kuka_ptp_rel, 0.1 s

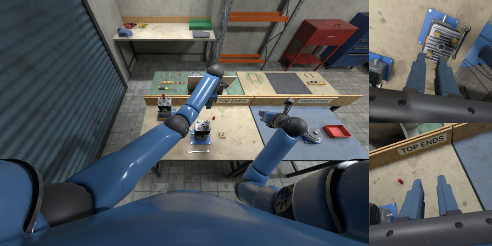R joints 36 9 130 21 -90 163, 521 -436 377, 77 -12 -62, -16 -99 0, 24. L joints -34 59 48 0 -107 134, 615 -145 338, 0 -1 -100, -99 -17 0, 19. Torso joints 843. Base. Head 0 56. Camera 102 0 907, 56 0 -83, 0 -100 0

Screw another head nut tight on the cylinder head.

L: PTP_REL {A1 0.01, A2 -2.55, A3 3.17, A4 0.01, A5 -0.63, A6 0.00}
